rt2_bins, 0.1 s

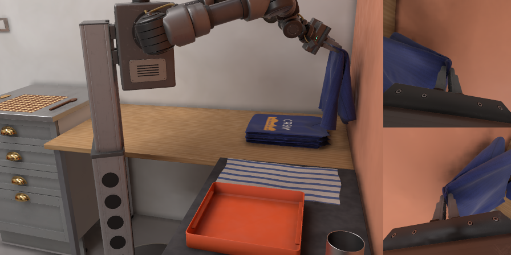R 783 -45 415, 89 -7 -44, -42 19 -89, 7. L 871 156 414, 84 -29 -46, 42 -19 89, 7. Base. Camera -33 -1397 628, 16 93 -33, 98 -19 -4

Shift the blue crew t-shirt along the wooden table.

0 129 129 128 127 126 125 238 131 127 127 128 127 125 237 128 128 128
